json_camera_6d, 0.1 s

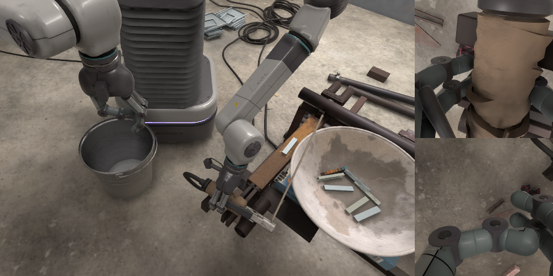R -187 -32 554, -6 64 77, 100 0 8, 0, tips 0 27 103, 12 33 146, -12 33 146. L 40 190 754, -20 79 58, 52 -42 75, 29, tips 0 32 145, 12 -17 145, -12 -10 146. Camera 1047, 6 -64 -76
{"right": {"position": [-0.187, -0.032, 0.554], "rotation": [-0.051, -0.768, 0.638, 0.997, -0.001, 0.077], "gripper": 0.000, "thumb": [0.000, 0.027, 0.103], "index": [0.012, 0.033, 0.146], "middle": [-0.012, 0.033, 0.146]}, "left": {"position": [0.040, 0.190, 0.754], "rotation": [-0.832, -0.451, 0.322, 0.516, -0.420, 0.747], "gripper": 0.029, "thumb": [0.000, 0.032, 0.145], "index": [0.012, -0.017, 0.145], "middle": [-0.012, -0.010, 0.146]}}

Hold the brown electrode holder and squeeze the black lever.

{"right": {"position": [-0.190, -0.040, 0.556], "rotation": [-0.032, -0.786, 0.617, 0.999, -0.024, 0.022], "gripper": 0.001, "thumb": [0.000, 0.026, 0.101], "index": [0.012, 0.032, 0.147], "middle": [-0.012, 0.032, 0.147]}, "left": {"position": [0.039, 0.190, 0.750], "rotation": [-0.839, -0.412, 0.356, 0.520, -0.415, 0.746], "gripper": 0.014, "thumb": [0.000, 0.019, 0.142], "index": [0.012, -0.012, 0.144], "middle": [-0.012, -0.004, 0.144]}}
